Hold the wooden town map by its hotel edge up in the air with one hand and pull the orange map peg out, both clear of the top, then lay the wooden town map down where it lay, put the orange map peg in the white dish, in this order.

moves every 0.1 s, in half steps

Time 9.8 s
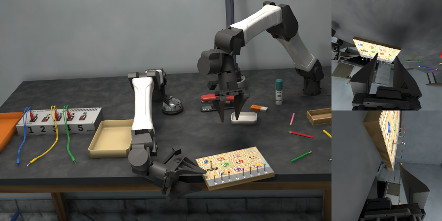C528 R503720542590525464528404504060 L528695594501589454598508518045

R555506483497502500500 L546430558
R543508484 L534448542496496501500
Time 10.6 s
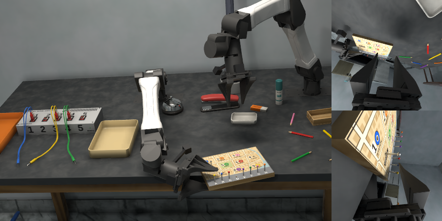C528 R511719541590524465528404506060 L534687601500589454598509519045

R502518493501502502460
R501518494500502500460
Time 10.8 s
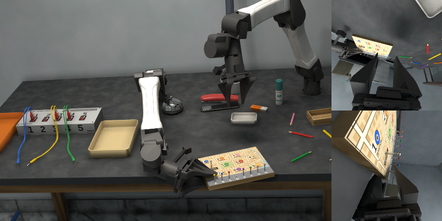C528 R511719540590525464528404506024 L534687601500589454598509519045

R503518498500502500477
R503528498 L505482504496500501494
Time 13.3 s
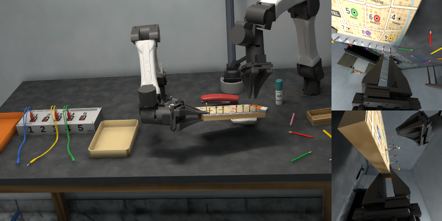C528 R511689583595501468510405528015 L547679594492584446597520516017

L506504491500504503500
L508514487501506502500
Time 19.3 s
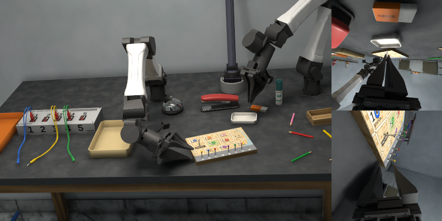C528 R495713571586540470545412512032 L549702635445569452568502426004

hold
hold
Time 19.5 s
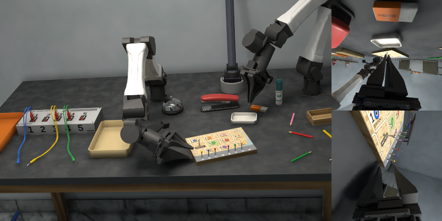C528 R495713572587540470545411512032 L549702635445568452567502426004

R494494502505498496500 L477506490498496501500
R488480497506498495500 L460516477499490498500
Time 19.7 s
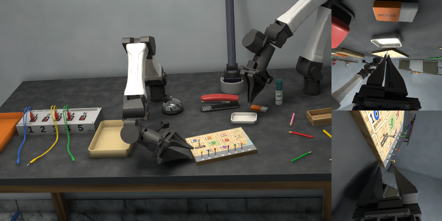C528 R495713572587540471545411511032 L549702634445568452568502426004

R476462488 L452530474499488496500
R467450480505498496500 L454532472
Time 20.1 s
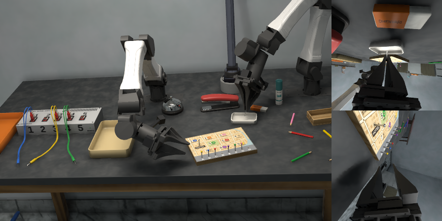C528 R491705567586540470545412513032 L545710632451573451570499429004

R470464487506498495500 L482518486498498504500
R479482496506498495500 L489514488
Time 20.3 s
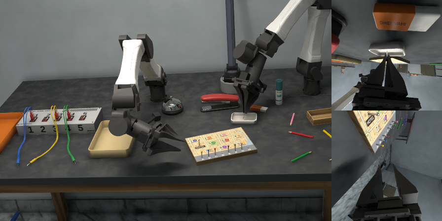C528 R488700564586540469546412514032 L544711631451572451570499429004

R488498501506498495500 L495512494498498501500
hold
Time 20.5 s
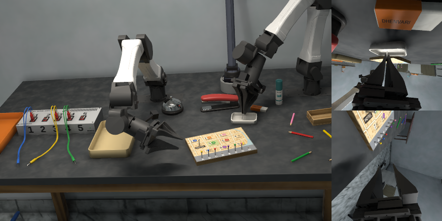C528 R487698564586540469546412514032 L543712631451572451570500429004

hold
hold
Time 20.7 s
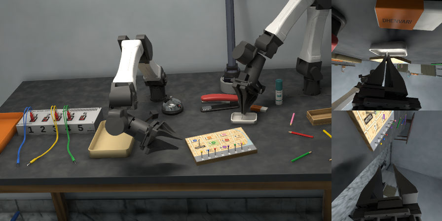C528 R487699565586540470546412513032 L543712631450572451570500429004

L503510498499498498515
hold
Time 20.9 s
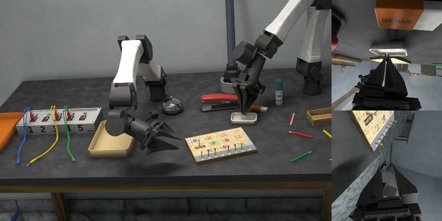C528 R487699565586540470545412512032 L543712631450572451570500429011

hold
hold
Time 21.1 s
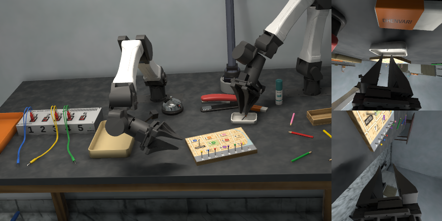C528 R487699565586540470545412512032 L543712631450571451570500429019

L506506501500498497500
L519484515507498492500
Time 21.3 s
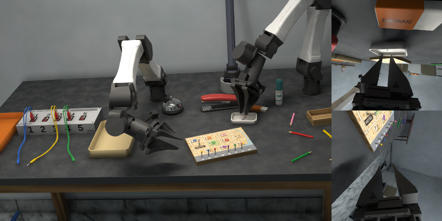C528 R487699565586540470545412512032 L543712631450571451570500429019

L538460534516500485500
L555434549523498480500
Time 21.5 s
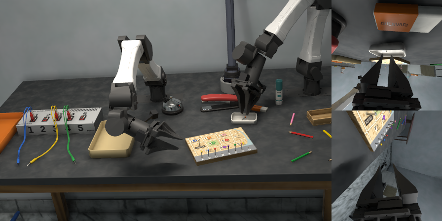C528 R487699565586540470545412512032 L544712632453574452570499429019

L558408556526498478500
L559402561526500478500
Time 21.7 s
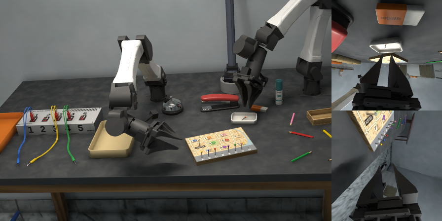C528 R487699565586540470545412512032 L546704634454576455571500429019

L563416563526500475500
L557436555523500477500
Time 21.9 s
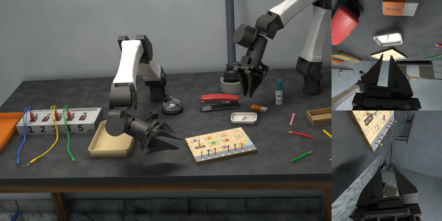C528 R487699565586540470545412512032 L548696637456579458570502429019

L546450543518500484500
L531466531
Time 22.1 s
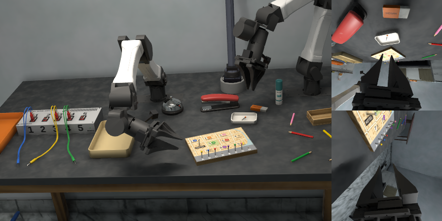C528 R487699565586540470545412512032 L551692640459583461571501429019

hold
hold
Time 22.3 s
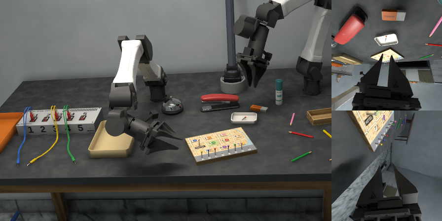C528 R487699565586540470545412512032 L553691641461584463571501429019

hold
hold
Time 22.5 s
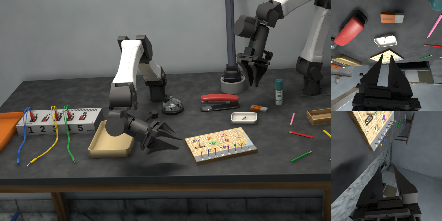C528 R487699565586540470545412512032 L554691642463585463571500429019

hold
hold
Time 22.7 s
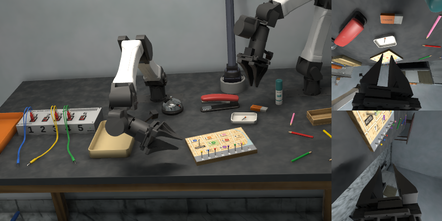C528 R487699565586540470545412512032 L554691642463586464571500429019

hold
hold
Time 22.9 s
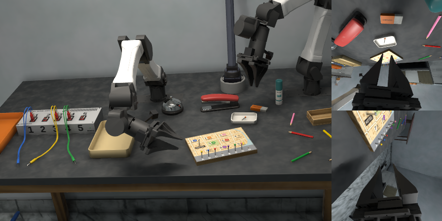C528 R487699565586540470545412512032 L554691642463586464571500429019

hold
hold
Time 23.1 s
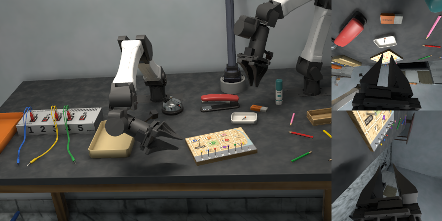C528 R487699565586540470545412512032 L554691642463586464571500429019

hold
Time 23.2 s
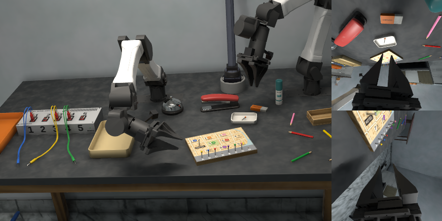C528 R487699565586540470545412512032 L554691642463586464571500429019

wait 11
R497508500
done
